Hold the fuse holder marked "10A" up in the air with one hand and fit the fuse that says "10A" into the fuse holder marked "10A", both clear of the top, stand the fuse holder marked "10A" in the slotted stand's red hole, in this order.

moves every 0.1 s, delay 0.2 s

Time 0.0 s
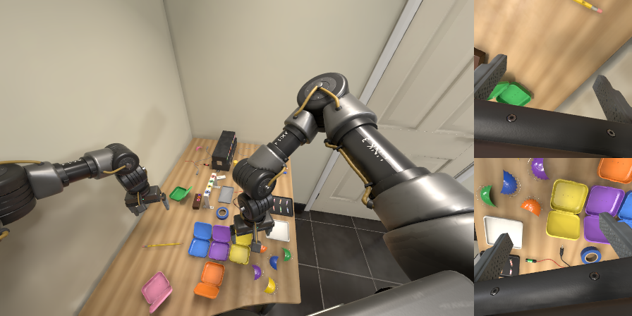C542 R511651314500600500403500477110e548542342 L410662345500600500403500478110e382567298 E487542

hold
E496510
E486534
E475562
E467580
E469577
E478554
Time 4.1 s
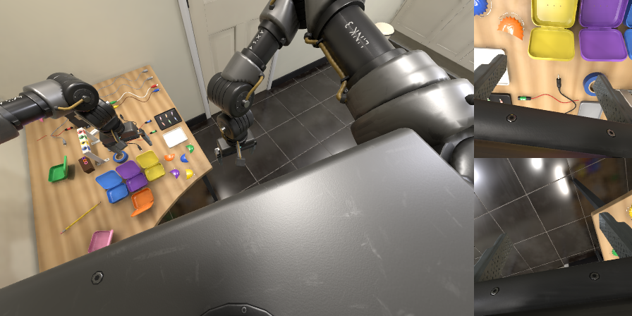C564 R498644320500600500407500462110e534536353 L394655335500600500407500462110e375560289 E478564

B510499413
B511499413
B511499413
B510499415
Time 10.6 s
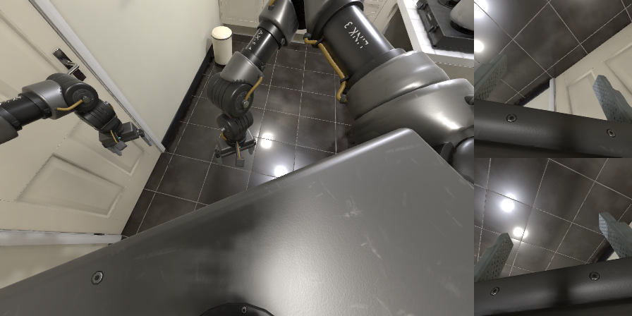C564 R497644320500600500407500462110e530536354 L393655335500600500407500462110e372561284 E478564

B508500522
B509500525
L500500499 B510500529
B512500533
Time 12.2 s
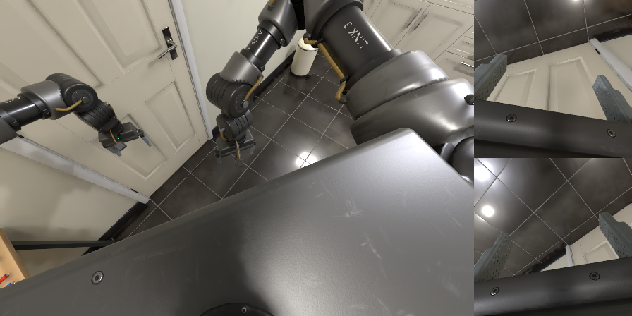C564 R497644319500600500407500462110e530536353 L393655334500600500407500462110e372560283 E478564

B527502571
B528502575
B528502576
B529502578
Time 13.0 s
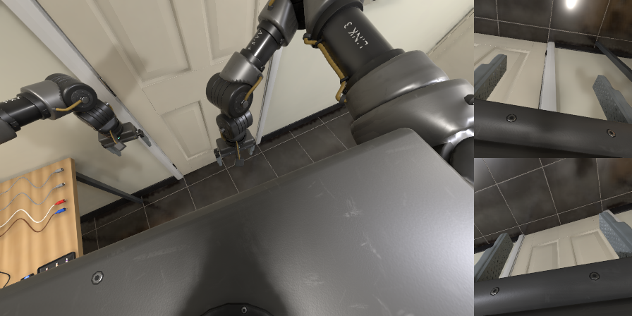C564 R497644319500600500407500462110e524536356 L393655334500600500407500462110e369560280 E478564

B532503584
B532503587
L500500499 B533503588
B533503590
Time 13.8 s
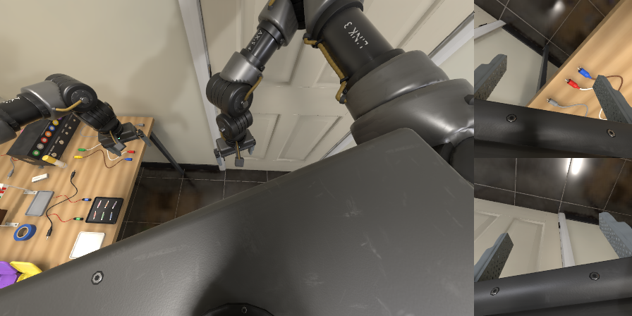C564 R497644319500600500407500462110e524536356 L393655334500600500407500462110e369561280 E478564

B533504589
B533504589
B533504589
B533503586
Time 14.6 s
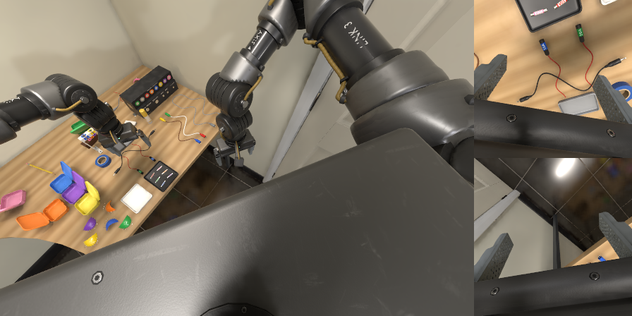C564 R497644319500600500407500462110e530536353 L393655334500600500407500462110e372561283 E478564

B530503582
B530503579
B529503578
B529503576
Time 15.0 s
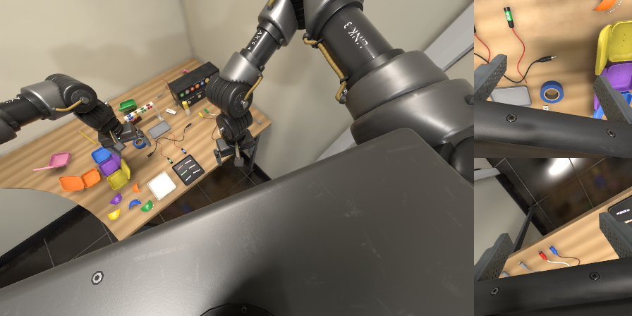C564 R497644319500600500407500462110e530536353 L393655334500600500407500462110e372561283 E478564

B528503573
B527503570
B526503568
B525502564
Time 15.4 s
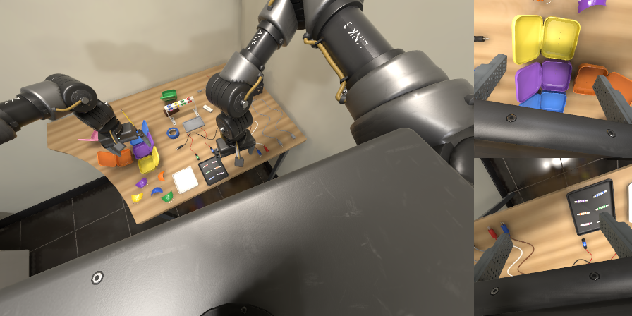C564 R497644319500600500407500462110e530536353 L393655334500600500407500462110e372561283 E478564

L501499500 B524502562
B523502560
B523502559
B522502554
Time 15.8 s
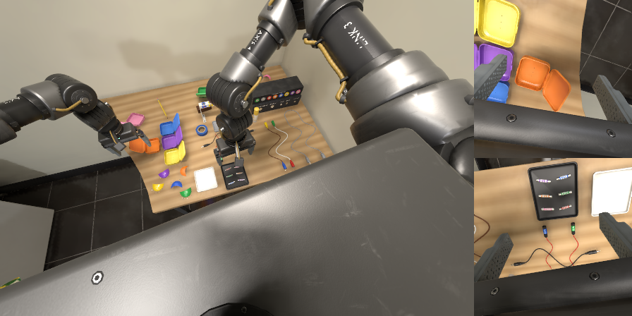C564 R497644319500600500407500462110e526536355 L393655334500600500407500462110e370561281 E478564

B520502552
B519502549
B518502546
B517502543
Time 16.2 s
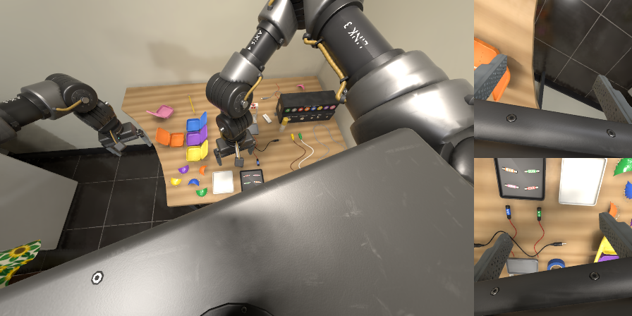C564 R497644319500600500407500462110e527536355 L393655334500600500407500462110e371561281 E478564

R501500500 B515501538
L501500500 B514501536
B513501534
B512501532
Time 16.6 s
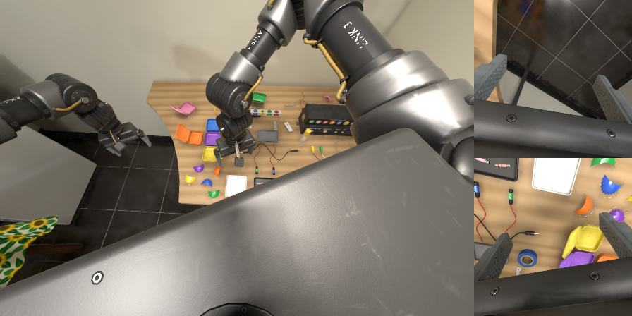C564 R497644319500600500407500462110e528536355 L393655334500600500407500462110e372561282 E478564

B510501528
B509501525
B508501522
L501499500 B507501519
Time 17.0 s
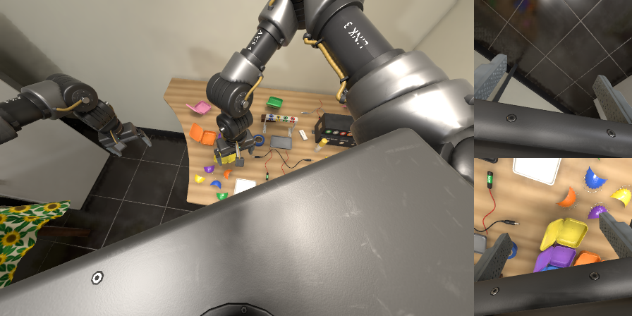C564 R497644319500600500407500462110e529536354 L393655334500600500407500462110e372561283 E478564

R501500500 L501499501 B505501515
B503501511
B502501508
R501499499
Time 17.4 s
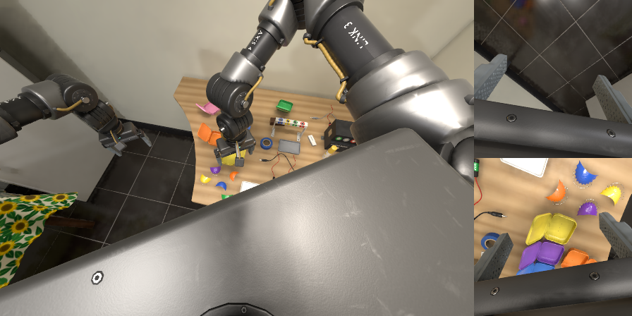C564 R497644319500600500407500462110e530536354 L393655335500600500407500462110e373561283 E478564

hold
hold
hold
R512501507500521500460 L501500500500503500460 B500500500
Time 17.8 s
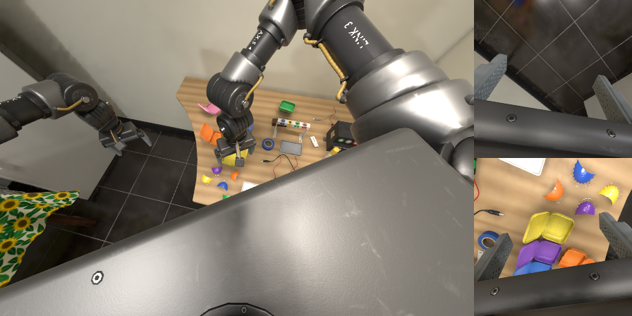C564 R497644319500600500407500462110e530536354 L393655335500600500407500462110e373561284 E478564

R523501515500541500460 L502500499500506500460
R531502520500553500460e548511512 L504499499500508500460
R532502520500553500460e550512510 L505499500500508500460
R532502518500553500460e546509506 L504499500500508500460
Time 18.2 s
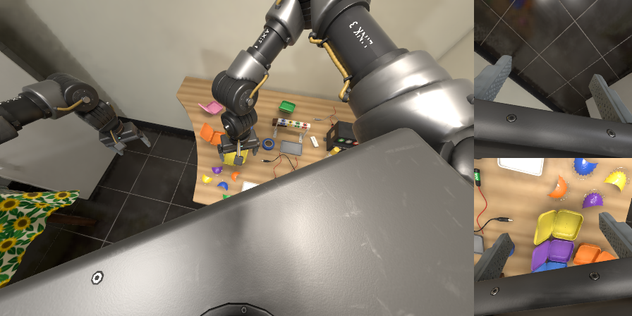C564 R503644323500600500400500497096e541537357 L394655335500600500406500467085e373560284 E478564

R531501518500554500460e545504503 L502500500500508500460
R529501519500554500466e549511501 L501500499500508500469
R529501519500553500500 L502500499500508500500
R531502519500553500500 L503500499500508500500
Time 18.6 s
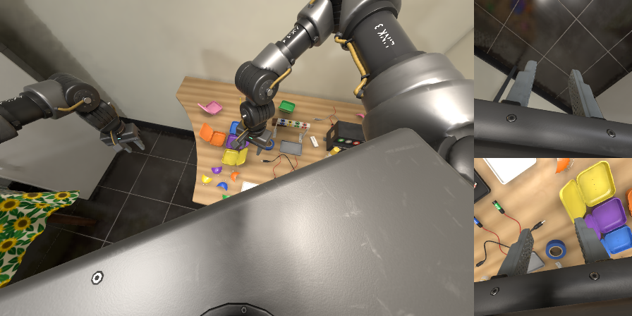C564 R514645330500600500419500558046e554540358 L395655334500600500403500477034e373560284 E478564

R532502519500554499500 L504499500500508500500
R531502519500554499500 L503499499500508500500
R530502519500554500500 L503500499500508500500
R530501519501554500500e536500490 L502500499500508500500
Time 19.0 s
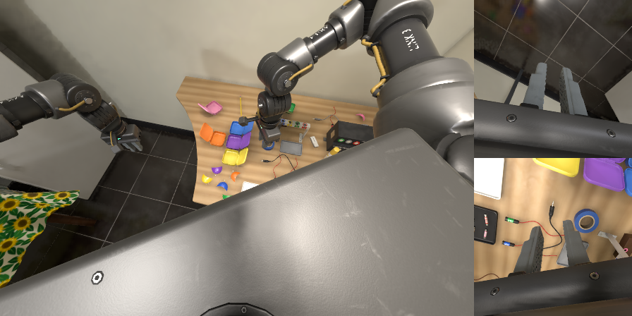C564 R527646338500600499488501599026e577543356 L396654334500600500401500489018e373559284 E478564

R531501519500554500500e533498489 L503500499500508500500
R530501519500553500500e535506487 L503499499500508500500
R530502519500554500500e537513485 L503500499500508500500
R531502519500554499500e533512485 L503500500500508500500
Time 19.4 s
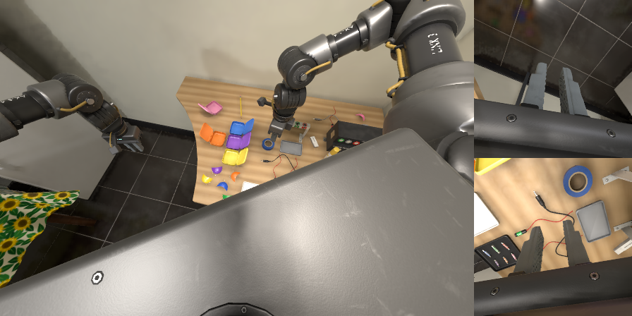C564 R538646345500600500550500586026e588544353 L397655334500600500400500499018e374559285 E478564

R530501519500553499500e528503486 L503499500500508500500
R530502519500553500500 L503500499500508500500
R530502519501553500500 L503500499500508500500
R530501519501554500500 L503500499500508500500
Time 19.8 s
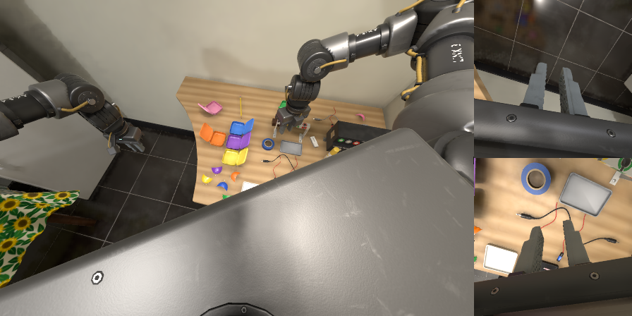C564 R551647353500600499598500521026e604547346 L398655334500600500401500511018e374558285 E478564

R530501519500553500500 L503499499500508500500
R531501519500554500500e517501488 L502500499500508500500e500498500
R530502519500553499500e513499490 L502500500500508500500
R529501519500553499500 L502500500500508500500
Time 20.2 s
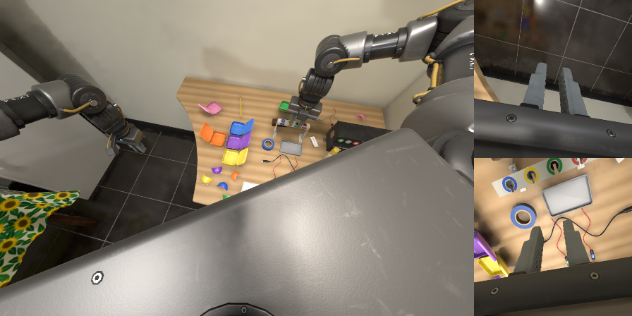C564 R563648361499600500586500449026e613549340 L399655333500600500403500522018e374558286 E478564

R530501519500554500500 L503499499500508500500
R531501519500554500500 L503499499500508500500
R531502519500554500500 L503500499500508500500
R530502519500554499500 L503500499500508500500
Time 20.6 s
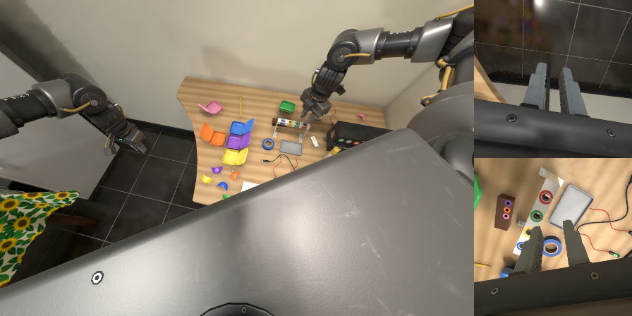C564 R574648368500600500538500408026e617549337 L400654333500600500405500532018e375557286 E478564

R530501519500554499500e505503495 L503500499500508500500
R530501519500553499500e503501496 L502500500500508500500
R530501519501553500500e503501498 L502500500500508500500
R530502519501553500500 L503500499500508500500
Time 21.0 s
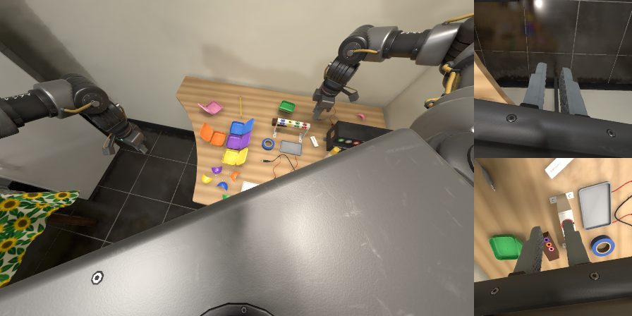C564 R588649376500600499457500410026e620551334 L402654333500600500410500543018e375556287 E478564

R530502519500553500500 L503499499500508500500
R530502519500554500500 L503500499500508500500
R529503519500552500500 L502500500500507500500
R529516516500545499500 L502500499500507500500
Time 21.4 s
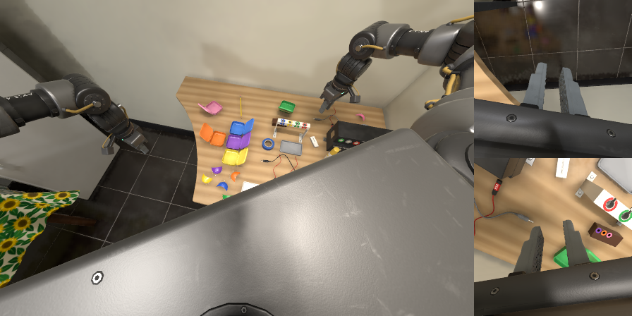C564 R598650383500600500411500454026e620552334 L403654333500600500415500552018e375556287 E478564

R528530512500535499500 L503499499500508500500
R524545507500520499500 L503500500500508500500
R518548503501507500500 L503500500500508500500
R510535500e490517505
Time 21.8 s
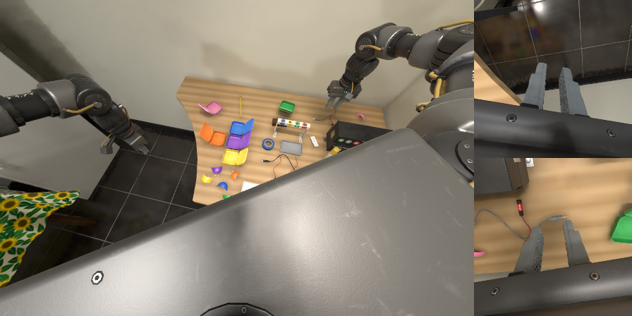C564 R611657390500600499402500519026e616561337 L404654333500600500421500562018e376555288 E478564

Re497504502
hold
hold
hold
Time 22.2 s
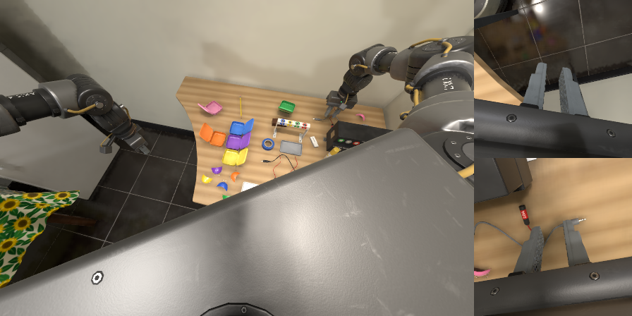C564 R614669390500600500402500522026e613565338 L404654333500600500425500566018e376555287 E478564

R507508497500501500496
R514516495500503500500
R518521492500503499500
R517520493500503500500
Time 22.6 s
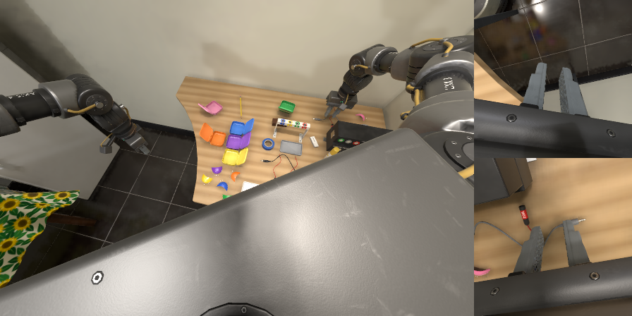C564 R615669390500600500402500522026e613565338 L404654333500600500425500566018e376555288 E478564

R517520492500503500500
R516520493500503500500
R513521494
R509521496500502500500
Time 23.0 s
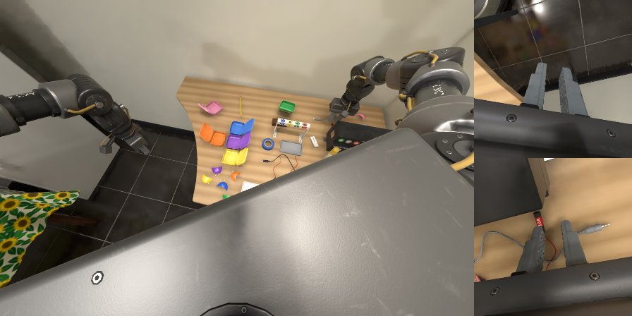C564 R623679387500600500404500527022e612573337 L404654333500600500425500566018e376555288 E478564

R504515498
hold
hold
hold
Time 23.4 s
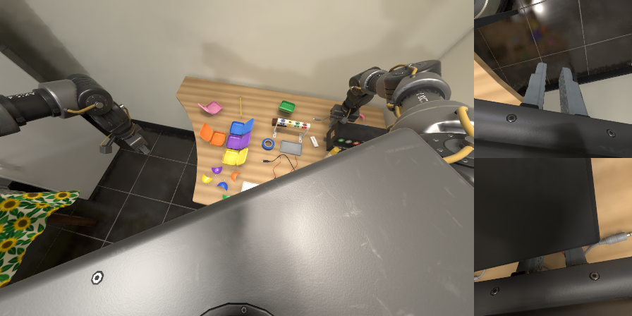C564 R626686385500600499404500529022e609578337 L404654333500600500425500566018e376555288 E478564

hold
hold
R500502500
R500505500
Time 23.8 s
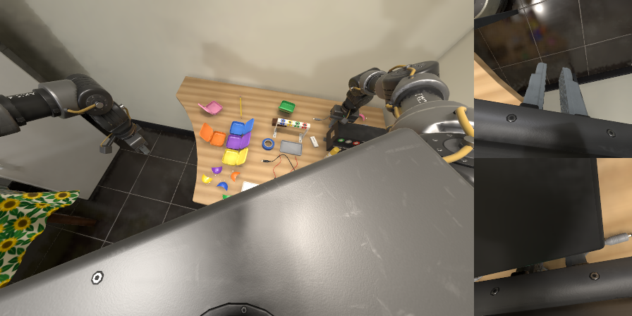C564 R626686385500600500404500529022e609579337 L404654333500600500425500566018e376555288 E478564

R500506500
R500506500
R500506500
R500507500
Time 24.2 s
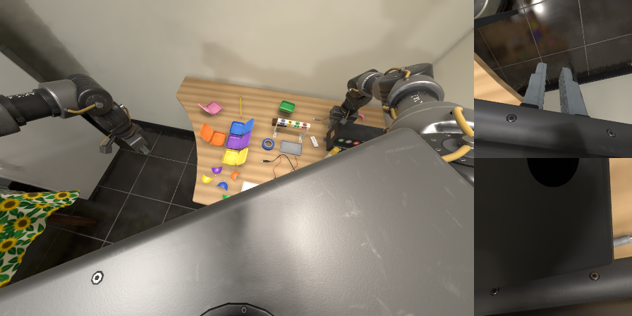C564 R626687386500600500404500529022e607580337 L404654333500600500425500566018e376555288 E478564

R500506500
R500500500
hold
hold
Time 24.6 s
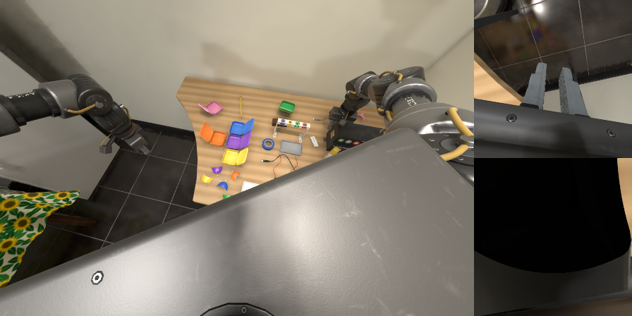C564 R626689386500600500404500529022e606583338 L405654333500600500425500566018e377555288 E478564

hold
hold
hold
hold
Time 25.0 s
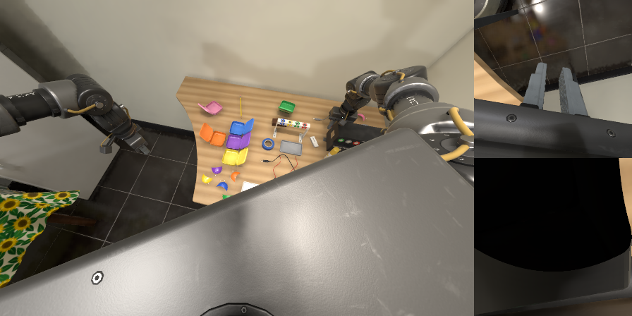C564 R626689386500600500404500529022e606582338 L404654333500600500425500566018e376555288 E478564

R500499500
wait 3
R501500500
R502500500500500500478
R502500500
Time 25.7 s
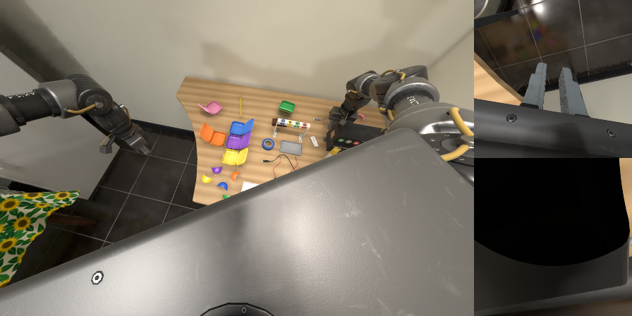C564 R626689385500600500404500529022e606582338 L404654333500600500425500566018e376555288 E478564

hold
hold
hold
hold
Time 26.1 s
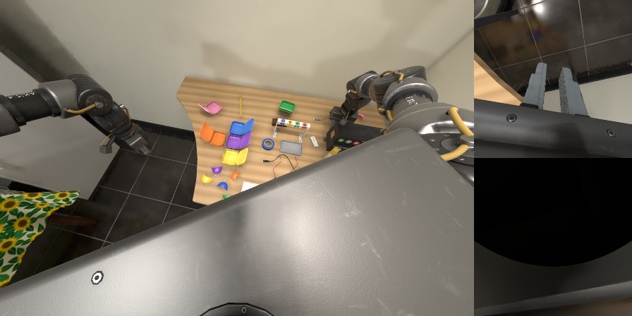C564 R627689386500600500404500529010e606582338 L404654333500600500425500566018e376555288 E478564

R500490500
R500479500
R499469500
R497465500
R496459501500500500500
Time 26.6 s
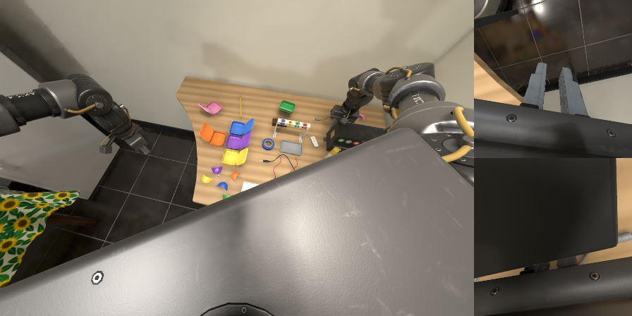C564 R627684386500600500404500529010e611576336 L404654333500600500425500566018e376555287 E478564

R495456501
R493456501
R490456502
R487456503
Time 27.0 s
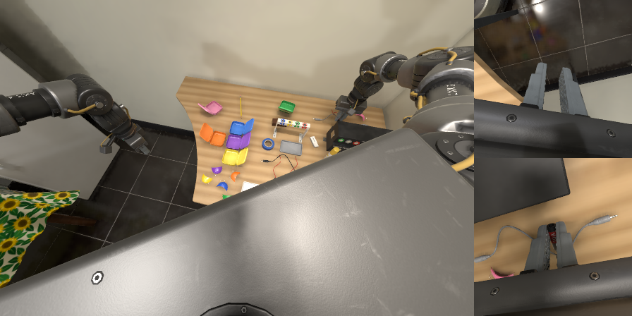C564 R625668386500600500404500529010e619564333 L404654333500600500425500566018e376555288 E478564

R486456503e507477496
R485457503e504476498
R485459503e503481500
R490473502e500488500
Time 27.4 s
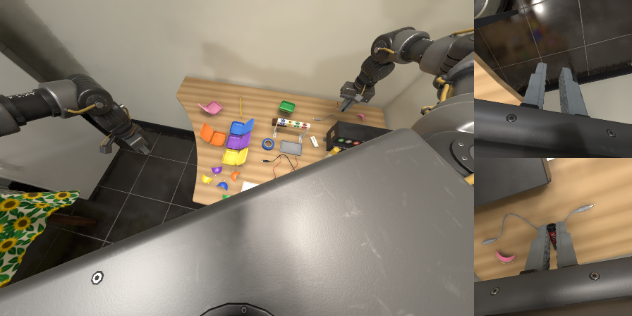C564 R620650387500600500404500529010e623554331 L404654333500600500425500566018e376555288 E478564

Re500498501
R500499500
hold
hold
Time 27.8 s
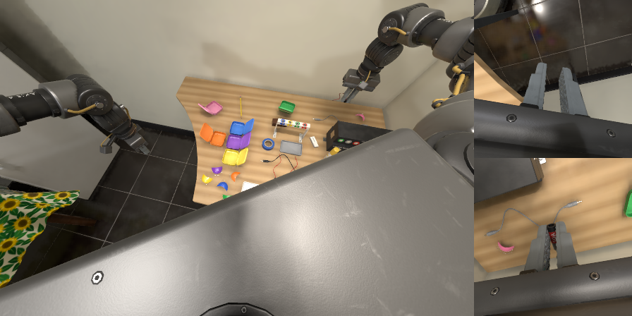C564 R617641388500600500404500529010e623552332 L404654333500600500425500566018e376555288 E478564

hold
hold
R479497497500481500500 L511503496
R459495494500461500500 L523506493500501500500
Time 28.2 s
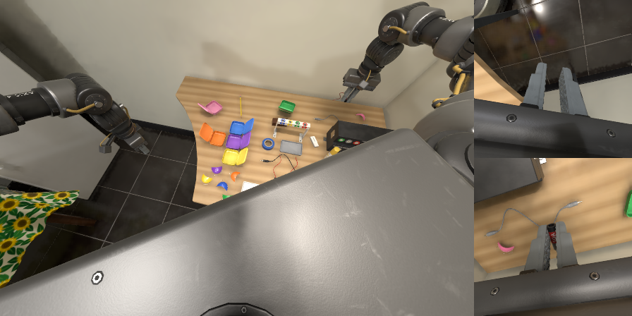C564 R617641388500600500404500529010e623551331 L404654333500600500425500566018e376555288 E478564

R446493493500450500500 L531507490500502500500
R446493492500449500500e491493508 L529507490500502500500
R446493492500450500500e488491512 L529507489
R446493492500450501500e485489513 L530507490500502500500
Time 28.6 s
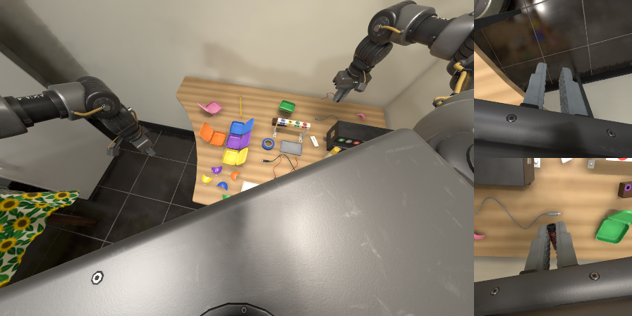C564 R604639386500600500401500487010e622550332 L411655330500600500426500567018e378556289 E478564

R447493491499450501500e482487516 L529507490
R447493492499450500500e477488518 L529507490500502500500
R447493492500450500500e475492518 L529508490
R447494492500451500500e473493518 L530508490500502499500
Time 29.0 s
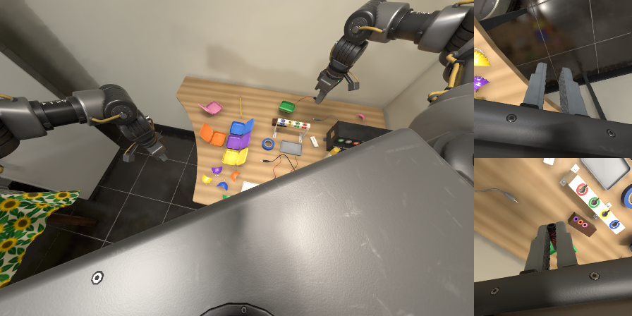C564 R583637383500600500432500426010e617547337 L423659327500600500427500569018e383560292 E478564

R446492492500450500500 L530506491
R446493492500450500500 L530507490500502500500
R447493492500450500500 L530507490
R447493492499450501500 L530507490500502500500
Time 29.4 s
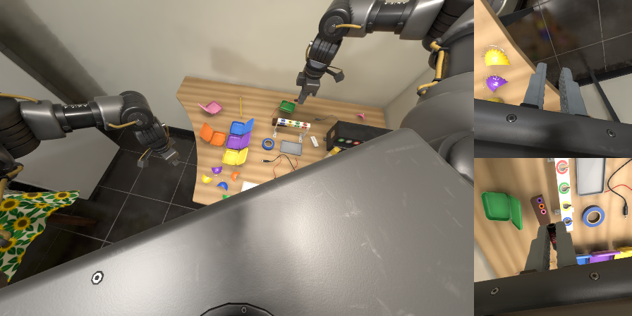C564 R562634380500600500494500400010e606543345 L435661323500600500429500570018e389563295 E478564

R447493491499450501500e460489516 L530507490
R446493491500450500500e457488515 L529507490500502500500
R446493492500449500500e455487513 L529507490
R447493492500450500500 L529508490500501500500e525507508
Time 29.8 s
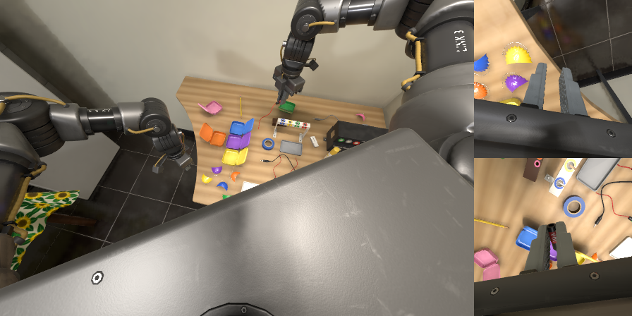C564 R541631377500600499559500419010e591540352 L447664319500600500430500572018e397567299 E478564

R448493492500450500500 L529509491500501500500
R447493492500450501500 L529510493
R447494492500450501500 L528512492
R447493492500450501500 L528513493
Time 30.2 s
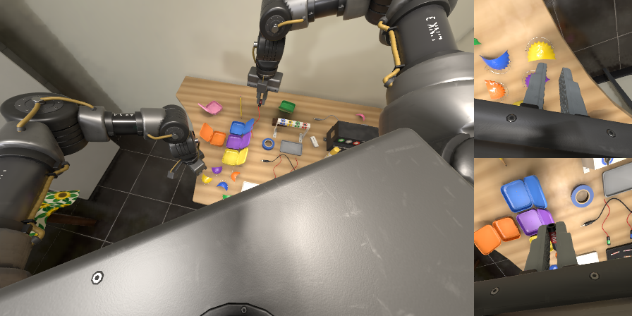C564 R517629373500600500599500485010e567534357 L460668315500600500432500573018e409572302 E478564

R446493492500450500500 L528514493
R450493492500453500500 L526513493
R467495495500469500500 L517508496
R487498498 L507503498
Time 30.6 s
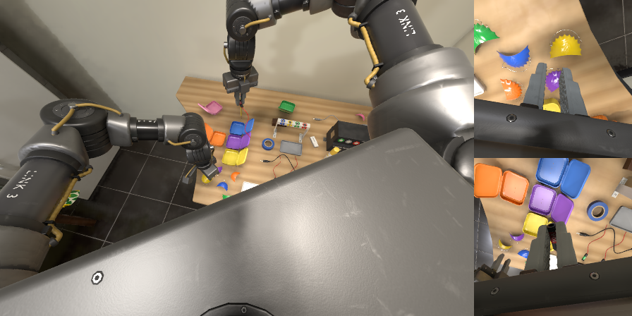C564 R496626370500600499586500551010e547531356 L471674312500600500432500573018e419578303 E478564

R499500500500498501500
hold
hold
B500500497
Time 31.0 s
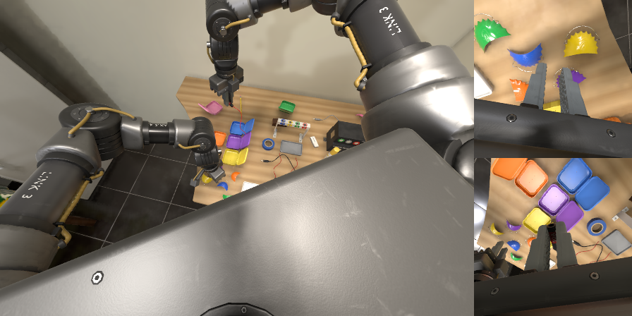C564 R490625369500600499575500567010e544531356 L474675311500600500432500573018e421579303 E478564

B499500490
L500500500 B497500478
L502500500 B496500465
R504499500 B495500454
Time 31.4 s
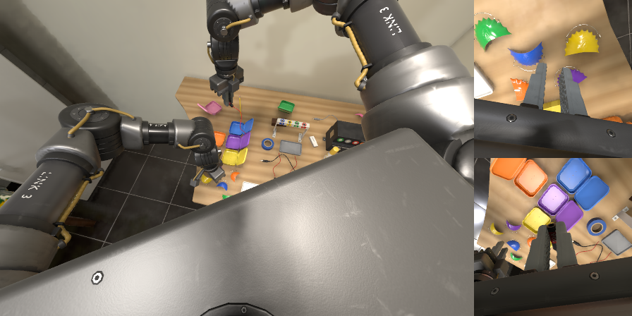C564 R490625369500600499575500567010e547531355 L475675311500600500432500573018e423579304 E478564

L503499500500501500500 B494500444
B493500436
R500500499 B492501428
R501500499 B492501424
